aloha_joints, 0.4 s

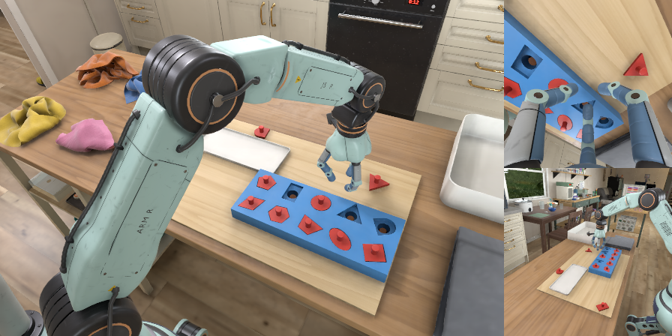R joints 23 27 83 5 59 49, 494 -213 897, 0 0 -100, 27 -96 0, 36, tips 0 -26 146, 22 13 147, -22 13 147. Torso joints 172. Base. Camera -78 -353 1526, 57 40 -71, 50 -86 -8
[0.404, 0.474, 1.457, 0.088, 1.035, 0.851, 0.25, 0.000, -0.026, 0.146, 0.022, 0.013, 0.147, -0.022, 0.013, 0.147, 0.172, 0.000, 0.000, 0.000]

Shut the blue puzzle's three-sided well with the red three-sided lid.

[0.425, 0.735, 1.020, 0.084, 1.215, 0.845, 0.26, 0.000, -0.025, 0.146, 0.022, 0.013, 0.147, -0.022, 0.013, 0.147, 0.172, 0.000, 0.000, 0.000]
